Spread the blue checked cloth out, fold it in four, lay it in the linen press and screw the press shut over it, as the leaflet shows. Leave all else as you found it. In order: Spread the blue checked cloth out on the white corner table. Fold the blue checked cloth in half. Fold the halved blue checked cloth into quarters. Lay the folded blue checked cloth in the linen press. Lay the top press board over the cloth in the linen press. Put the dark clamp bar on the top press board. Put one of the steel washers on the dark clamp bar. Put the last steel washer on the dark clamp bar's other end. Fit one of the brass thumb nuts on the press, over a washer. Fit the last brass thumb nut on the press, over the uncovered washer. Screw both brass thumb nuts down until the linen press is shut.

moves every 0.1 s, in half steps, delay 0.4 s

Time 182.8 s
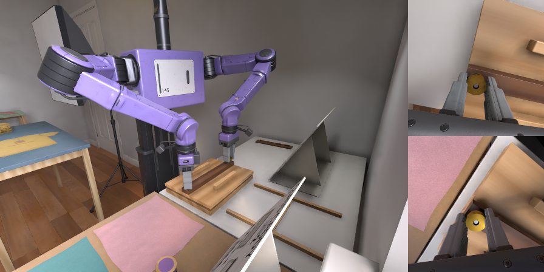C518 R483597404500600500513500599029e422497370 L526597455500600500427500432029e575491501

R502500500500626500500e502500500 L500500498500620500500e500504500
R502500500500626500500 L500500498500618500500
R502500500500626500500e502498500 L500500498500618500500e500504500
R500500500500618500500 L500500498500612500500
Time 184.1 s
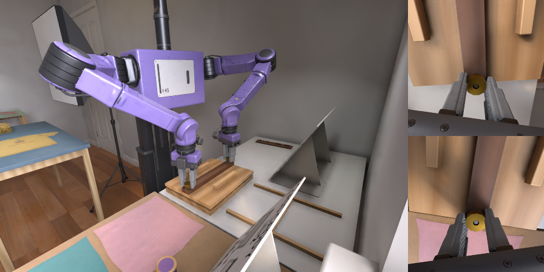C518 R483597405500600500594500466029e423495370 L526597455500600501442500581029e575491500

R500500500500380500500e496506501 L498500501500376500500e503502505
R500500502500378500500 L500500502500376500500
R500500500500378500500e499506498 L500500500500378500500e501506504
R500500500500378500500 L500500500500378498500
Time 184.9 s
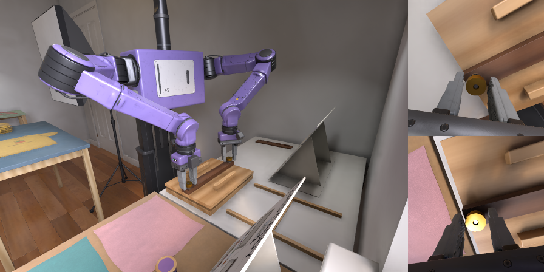C518 R483597404500600500555500583038e422497370 L526597455499600500408500462038e575492501

R500500500500380500500 L500500500500378500500e500500500
R500500500500378500500e497504497 L500500500500378500500e501500502
R500500500500378500500 L500500500500378500500e501502502
R500500500500378500500 L500500500500376500500e500500500
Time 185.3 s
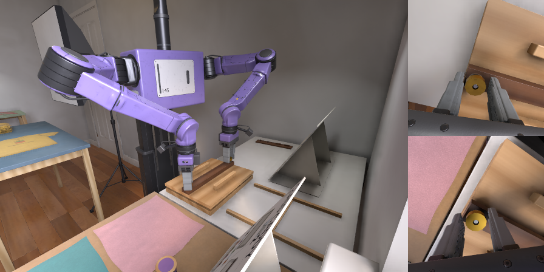C518 R483597405500600500480500598038e421498370 L526598455499600500463500407038e575491501

R500500500500380498500 L500500500500376500500e500500500
R500500500500380498500 L500500500500378500500e500502500
R500498500500378500500 L500500500500378500500
R500500500500378500500e500500500 L500500500500378500500e500502500
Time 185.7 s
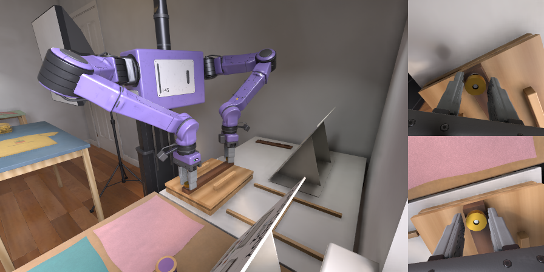C518 R483597405499600500417500555038e421498370 L526598455500600500540500408038e575491501

R500500500500378500500 L500500502502376500500
R500500500500380500500e494506499 L500500500502376500500e501506502
R500498500500378498500 L500498500500376500500
R498500501500378500500e496506499 L500500500500378500500e501504502
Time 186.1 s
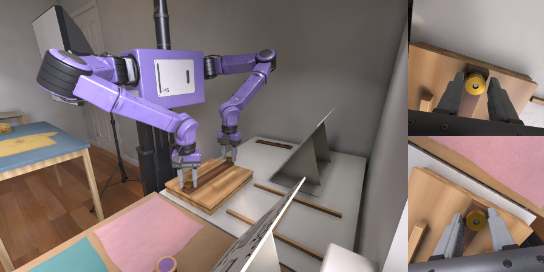C518 R483597405500600500402500480038e421498370 L526598455500600499593500464038e575491501

R500500500500378500500 L500500502500378500500
R500500500500380500500e498504500 L500500500500378500500e500502500
R500500500500380500500 L500500500500376500500
R500500500500386500500e496504499 L500500500500384500500e501502502
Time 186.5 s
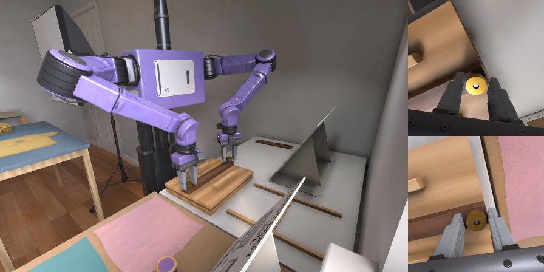C518 R483597405500600500445500417038e420499370 L526598455500600500591500542038e575492501

R500500500500422500500 L500500500500422500500
R500500500500464500500 L500500500500464500500
hold
L500500502500498500500
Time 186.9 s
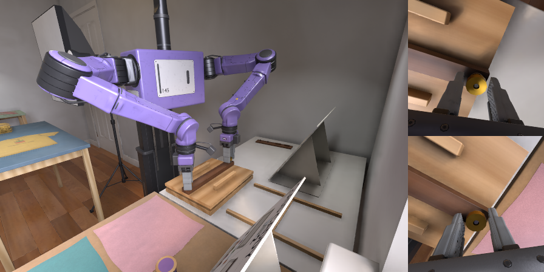C518 R483597405500600500519500402038e420499370 L526598455500600500534500594038e575492501

hold
hold
R500500500500542500462 L500500500500546500462
R500500500500586500500e498500500 L500500500500590500500e500500500
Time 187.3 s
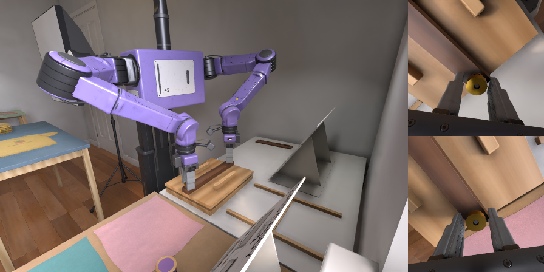C518 R483597405500600500543500410038e420500370 L526598455500600500509500600038e575492501

R500500500500616500500 L500500500500618500500
R500500500500622500500e498500500 L500500500500622500500e501502502
R500500500500622500500 L500500500500624500500
R500500500500622500500e500496498 L500500500500624500500e501502502
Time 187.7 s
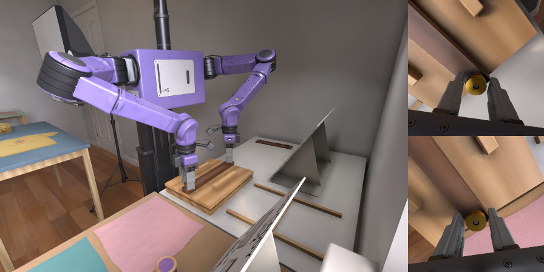C518 R483597405500600500529500404029e420499370 L526598455500600500524500597029e575492501

R500500500500622500500 L500500500500622500500
R500500502500622500500e500498498 L500500500500622500500e501502502
R500500502500622500500 L500500500500624500500
R500500502500620500500e500502500 L500500500500624500500e501502502
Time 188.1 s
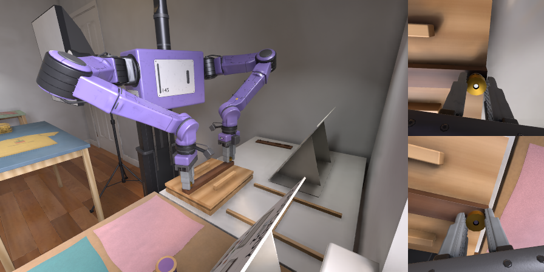C518 R483597404500600500453500411029e420499370 L526598455500600500586500551029e575492501

R500500502500620500500 L500500500500624500500
R500500502500622500500e500502500 L500500500500622500500e501502502
R501500502500622500500 L500500500500622500500
R501500502500622500500e502500500 L500500500500624500500e501500502
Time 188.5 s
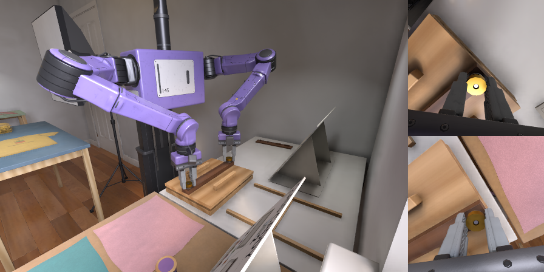C518 R483597404500600500404500471029e421498370 L526598455500600500597500474029e575491501

R501500502500622500500 L500500500500624500500
R501500502500622500500e500500500 L500500500500624500500e501502502
R502500500500620500500 L500500500500622500500
R502500500500620500500e500500500 L500500498500622500500e501504502
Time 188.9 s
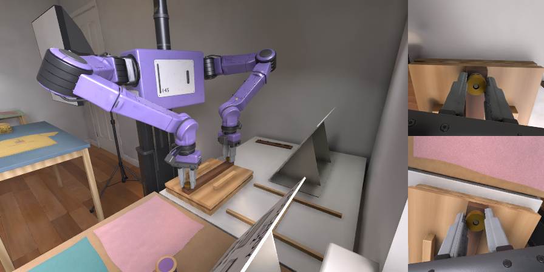C518 R483598404500600500411500547029e421498370 L526598455500600500550500413029e575491501

R502500500500622500500 L500500498500624500500
R502500500500622500500e500500500 L500500498500624500500e500502500
R502500500500622500500 L500500498500624500500
R502500500500622498500e500500500 L500500498500622500500e500502500
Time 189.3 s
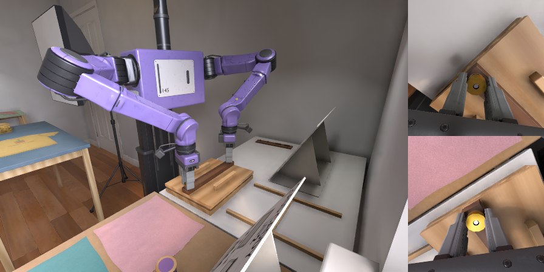C518 R483598404500600500470500595029e422497370 L526598455500600500472500404029e575491501

R502500500500622500500 L500500498500624500500
R502500500500622500500e500498500 L500500498500624500500e500504500
R502500500500620500500 L500500498500624500500
R502500500500622500500e500500500 L500500498500622500500e500504500
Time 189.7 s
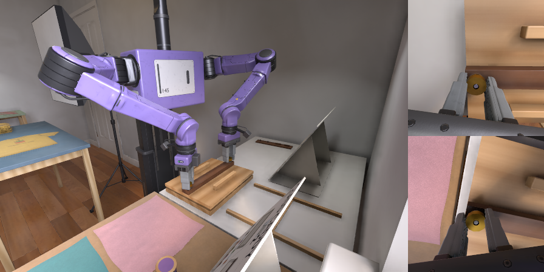C518 R483598405499600500547500589029e422497370 L526598455500600500412500453029e575491501

R502500500500622500500 L500500498500622500500
R500500500500614500500e500500500 L500500498500616500500e500502500
R500500500500578500500 L500500498500580500500
hold
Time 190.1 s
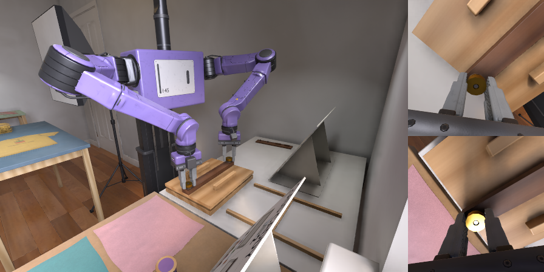C518 R483598405499600500595500530029e422496370 L526598455500600500405500530029e575491500

hold
hold
R500500500500456500510 L500500498500456500510
R500500500500414500509e498504500 L500500498500412500509e501502502
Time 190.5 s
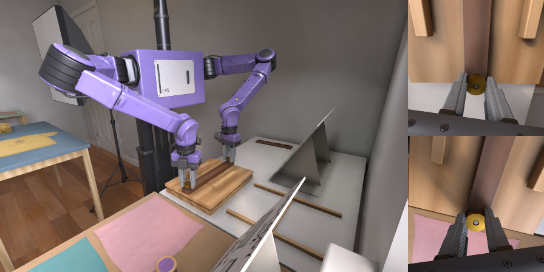C518 R483598405500600500595500468029e422496370 L526598455500600500441500581029e575492500

R500500500500384500500 L500500498500380500500
R500500498500380500500e496506499 L498500501500376500500e501502502
R500500500500378500500 L498500501500376500500
R500500500500378500500e496506499 L498500501500378500500e501500502
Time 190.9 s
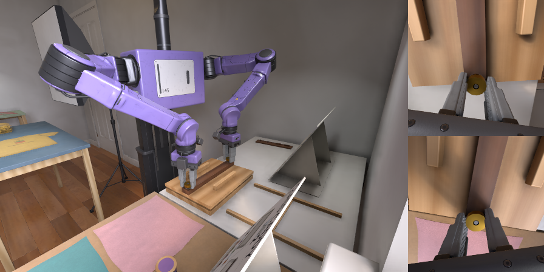C518 R483598405500600500598500482038e423496370 L526598455500600500431500572039e574491500

R500500500500378500500 L500500500500378500500e501500502
R500500500500380500500 L500500500500378500500e501506504
R500500500500380500500 L500500500500376500500
R500500500500378500500 L500500500500376500500e500500500
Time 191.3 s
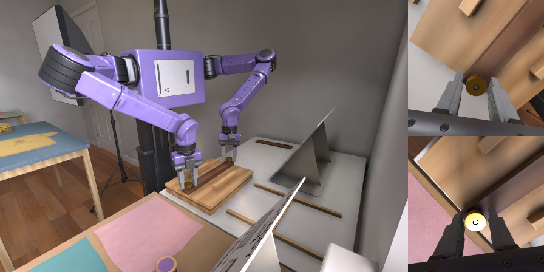C518 R483598405500600500583500556038e422497370 L526598455500600500400500501038e574491500

R500498500500378500500e498502500 L500498500500376500500e500498500
R500500500500378500500 L500500500500378500500e500502500
R500500500500378500500 L500500500502378500500
R500500500500378500500e496502499 L500500500502378500500e500502500
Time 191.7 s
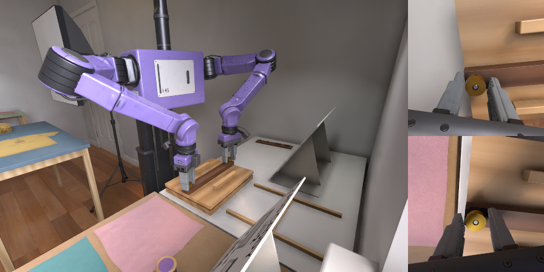C518 R483598404500600500520500598038e422497370 L526598455499600500429499429038e575492501

R500500500500380500500 L500500500500376500500
R500500500500380500500e496506499 L500500502500376500500e500506502
R500498500500378500500 L500498500500378500500
R500500502500378500500e494506499 L500500500500378500500e500502500
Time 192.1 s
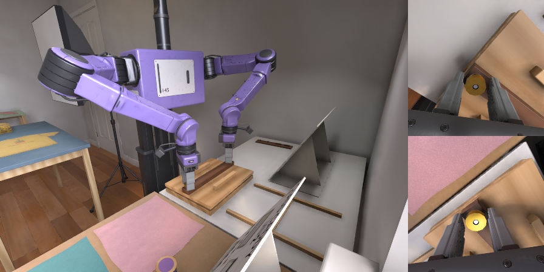C518 R483598404500600500444500583038e421498370 L526598455499600500501500400038e575491501

R500500500500378500500 L500500500500378500500e500502500
R500500500500380500500 L500500500502376500500
R500500500500380500500 L500500500502376500500e500504500
R500500500500378498500 L500500500500376500500
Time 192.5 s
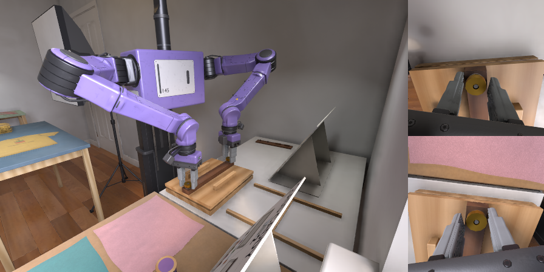C518 R483598404500600500402500519038e421498370 L526598455500600499572500431038e575492501

R500500500500378500500e494504499 L500500500500378500500e501504502
R500500500500378500500 L500500500500378500500
R500500500500380500500e496506499 L500500500500376500500e501504502
R500500500500380500500 L500500502500376500500
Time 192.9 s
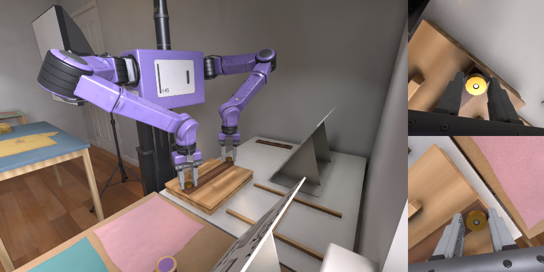C518 R483598405500600500417500444038e421499370 L526598455500600500600500503038e575492501

R500500500500380500500e494504499 L500500500500376500500e501502502
R500498500500386500500 L500500500500386500500
R500500500500422500500 L500500500500422500500
R500500500500462500500 L500500502500464500500
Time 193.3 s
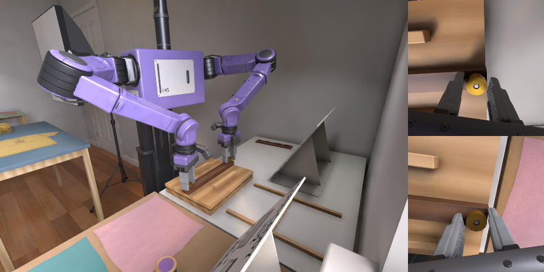C518 R483598404500600500481500402038e420499370 L526598455500600500567500574038e575492501

hold
L500500500
L500498500500500500500
R500500500500508500462 L500498500500506500462e500506502
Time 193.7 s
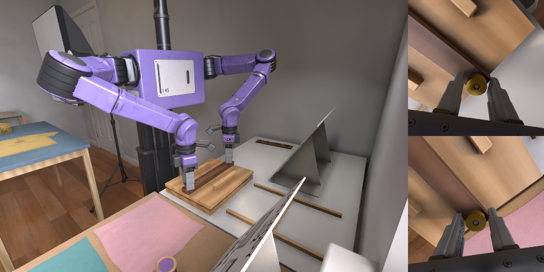C518 R483598405500600500542500409038e420499370 L526598455500600500511500599038e575492501

R500500500500544500500e496504499 L500500500500544500500e503504505
R500500500500586500500 L500500500500586500500
R500500500500614500500e498500500 L500500500500614500500e500500500
R500500500500620500500 L500500500500622500500
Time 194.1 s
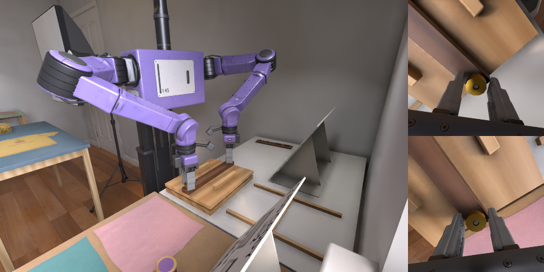C518 R483598405500600500543500410038e420499370 L526598455500600500510500600037e575492501

R500500500500622500500e496496499 L500500500500624500500e500506502
R500500502500622500500 L500500500500624500500
R500500502500622500500e500498500 L500500500500622500500e501500502
R500500502500620500500 L500500500500622500500
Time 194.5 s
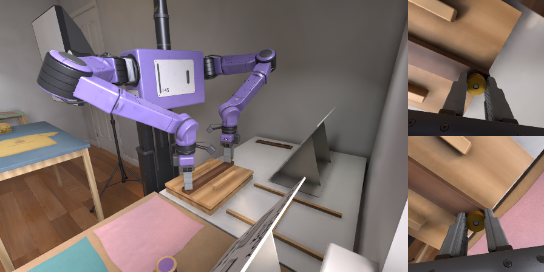C518 R483598404500600500491500400027e420500370 L526598455500600500559500580029e575492501

R500500502500622500500e498500500 L500500500500622500500e500500500
R500500502500622500500 L500500500500624500500
R500500502500622500500e500500500 L500500500500624500500e501502502
R500500502500622500500 L500500500500624500500
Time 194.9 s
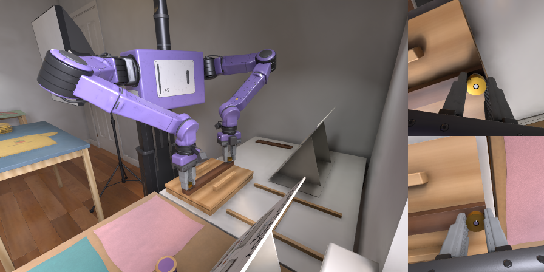C518 R483598404500600500423500436027e421499370 L526598455500600500599500514029e575492501

R501500502500622500500e500498498 L500500500500622500500e501502502
R501500502500622500500 L500500500500622500500
R501500502500620500500e500500500 L500500500500622500500e500500500
R501500502500620500500 L500500500500624500500
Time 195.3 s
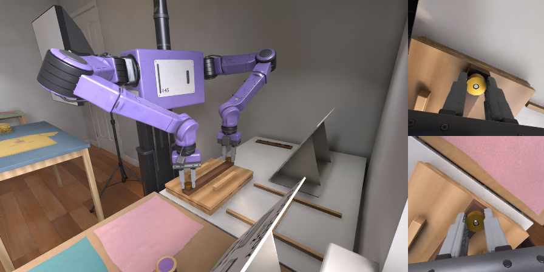C518 R483598404500600500400500509027e421498370 L526598455500600500579500439029e575492501

R501500502500622500500e500500500 L500500498500624500500e500504500
R502500500500622500500 L500500498500624500500
R502500500500622500500e502500500 L500500498500622500500e500504500
R502500500500622500500 L500500498500622500500
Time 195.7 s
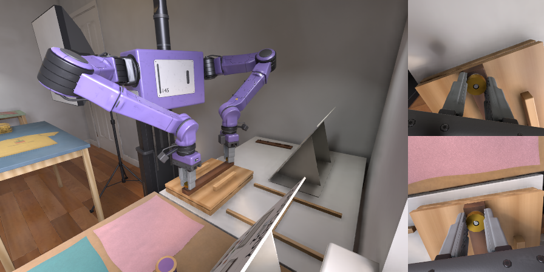C518 R483598404500600500436500577027e421498370 L526598455500600500512500401029e575491501

R502500500500622500500e502500500 L500500498500624500500e500502500
R502500500500622500500 L500500498500624500500
R502500500500622500500e502500500 L500500498500624500500e500502500
R502500499500622500500 L500500498500622500500
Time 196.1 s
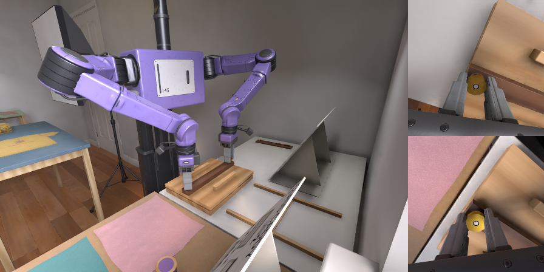C518 R483598405500600500510500600027e421497370 L526598455500600500438500422029e575492501

R502500499500620500500e502500500 L500500498500622500500e500502500
R502500499500620500500 L500500498500622500500
R502500499500622500500e502500500 L500500498500624500500e500504500
R500500498500616500500 L500500498500616500500
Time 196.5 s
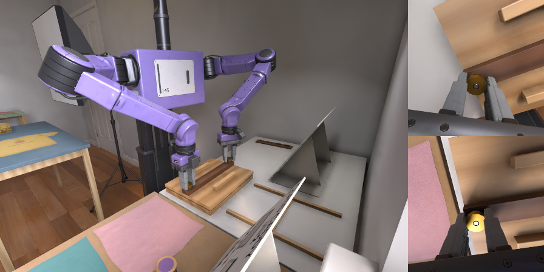C518 R483598405500600500578500563027e422497370 L526598455500600500400500490029e575492500

R500500498500578500500 L500500498500580500500
R500500498500536500500
hold
hold
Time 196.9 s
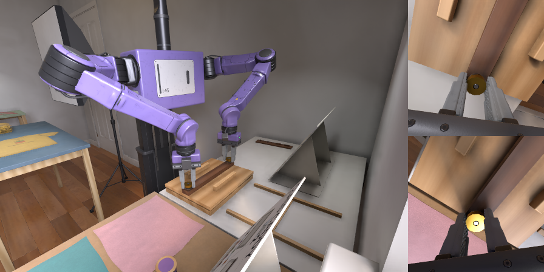C518 R483598405500600500600500490027e422496370 L526598455500600500423500564029e574492500

hold
R500500498500456500511e496508501 L500500498500456500510e503502505
R500500498500412500500 L500500498500412500509
R500500500500384502500e496506499 L500502500500382500500e501502502
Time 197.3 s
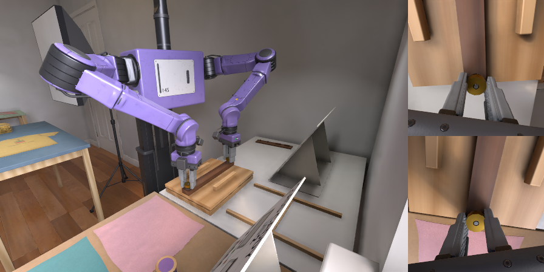C518 R483598405500600500594500466027e423496370 L526598455500600500442500581029e574491500

R500498502500380500500 L500500502500376500500e500506502
R500500502500378500500 L500500502500376500500
R500500502500378500500 L498500501500376500500e501502502
R500500500500378500500 L498500500500378500500
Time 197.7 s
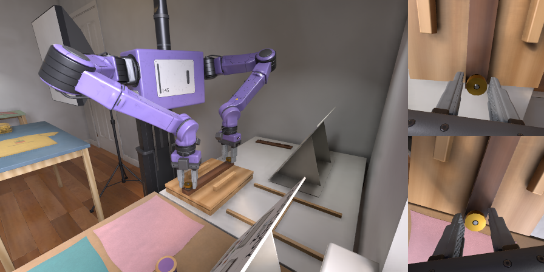C518 R483598404500600500600500500038e422497370 L526598455500600500418500557038e574491500

R500500500500378500500e498504500 L500500500500378500500e501500502
R500500500500378500500 L500500500500378500500
R500500500500380500500e496506499 L500500500500376500500e501502502
R500500500500380500500 L500500500500376500500
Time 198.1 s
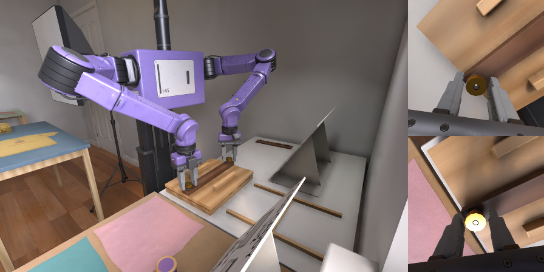C518 R483598405500600500571500570038e422497370 L526598455500600500402500481038e575492501

R500500500500378500500e497506497 L500500500500376500500e501502502
R500500500498378500500 L500500500500378500500e501500502
R500500500500378500500 L500500500502378500500e501502502
R500498500500378500500 L500500500502378500500e499502498
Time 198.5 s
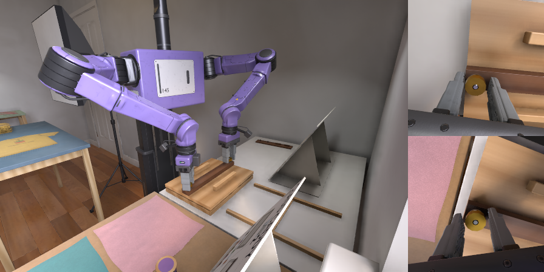C518 R483598405500600500501500600038e422498370 L526598455499600500445500416038e575492501

R500500500500378500500 L500500500500378500500e500502500
R500500500500380500500 L500500500500378500500
R498500500500380500500e498502500 L500500500500376500500e501502502
R500500500500378500500 L500500500500376500500
